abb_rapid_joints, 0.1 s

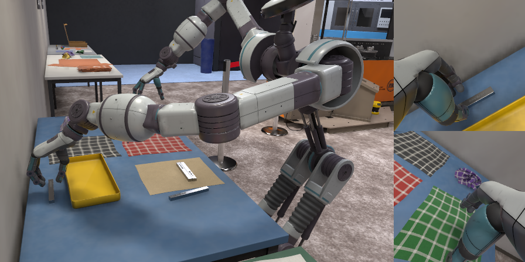R joints 34 127 -54 112 -6 10 117, 464 -690 990, 0 0 -100, 100 0 0, 119, tips 21 -14 152, 30 130 154, 6 130 155. L joints 106 15 -91 64 49 -59 62, 972 -25 900, 5 -1 -100, -100 -1 -5, 30, tips 22 -32 153, 30 -83 155, 6 -83 155. Torso joints 454. Base. Camera 916 1081 1433, -37 -87 -33, -93 37 4
T_ROB_R: MoveAbsJ [33.6,127.5,-53.7,112.0,-5.6,10.2,116.8], vmax, fine, tool0;
T_ROB_R: g_MoveTo 119.0;
T_ROB_R: Set_thumb [21.3,-13.6,151.9];
T_ROB_R: Set_index [29.9,129.6,153.6];
T_ROB_R: Set_middle [5.7,130.3,154.5];
T_ROB_L: MoveAbsJ [105.8,15.4,-90.6,63.9,48.5,-59.3,61.5], vmax, fine, tool0;
T_ROB_L: g_MoveTo 30.4;
T_ROB_L: Set_thumb [21.6,-32.5,153.3];
T_ROB_L: Set_index [30.0,-83.3,154.8];
T_ROB_L: Set_middle [5.7,-83.3,154.8];
Set_torso [454.1];
Set_base [0.0,0.0,0.0];

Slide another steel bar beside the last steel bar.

T_ROB_R: MoveAbsJ [33.7,127.5,-53.8,112.0,-5.6,10.2,116.7], vmax, fine, tool0;
T_ROB_R: Set_thumb [21.2,-13.5,151.9];
T_ROB_R: Set_index [30.0,129.5,153.6];
T_ROB_L: MoveAbsJ [104.9,15.2,-90.6,63.4,47.7,-58.5,61.8], vmax, fine, tool0;
T_ROB_L: g_MoveTo 30.5;
T_ROB_L: Set_thumb [21.5,-32.8,153.0];
T_ROB_L: Set_index [29.9,-82.8,155.0];
T_ROB_L: Set_middle [5.7,-82.9,154.3];
